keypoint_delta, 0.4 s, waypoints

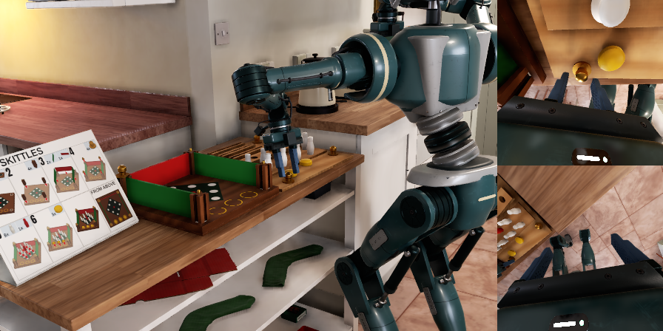R 462 246 1967, 0 100 0, 89 0 46, 110. L 97 521 1597, 15 96 -22, 81 0 58, 43. Base. Camera 1295, -1 30 95, 100 4 0

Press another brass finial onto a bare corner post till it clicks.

L501513500499501501499501501 B500500500
